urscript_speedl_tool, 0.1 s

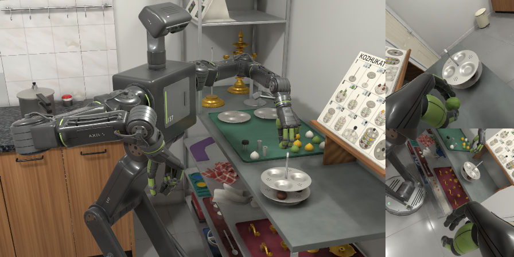R -95 577 998, -17 97 -16, 70 23 68, 18, tips 15 31 124, 23 63 126, 6 63 125, -10 40 66, -21 39 60. L 336 663 1490, 0 100 -2, -21 2 98, 22, tips 15 -28 124, 24 -65 125, 6 -66 125, -10 -42 56, -22 -42 51. Base. Camera 800, 0 37 93, 100 1 0

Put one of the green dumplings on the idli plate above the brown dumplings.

speedl(in_tool([0.000, 0.000, 0.000, 0.00, 0.00, 0.00]), a=5) # right
rq_move(209) # right
set_thumb([0.000, 0.000, 0.000]) # right
set_index([0.000, 0.000, 0.000]) # right
set_middle([0.000, 0.000, 0.000]) # right
set_ring([0.000, 0.000, 0.000]) # right
set_little([0.000, 0.000, 0.000]) # right
speedl(in_tool([0.016, -0.241, 0.000, 0.00, -0.02, -0.14]), a=5) # left
rq_move(236) # left
set_thumb([0.000, 0.000, 0.000]) # left
set_index([0.000, 0.000, 0.000]) # left
set_middle([0.000, 0.000, 0.000]) # left
set_ring([0.000, 0.000, 0.000]) # left
set_little([0.000, 0.000, 0.000]) # left
set_base([0.000, 0.000, 0.00])
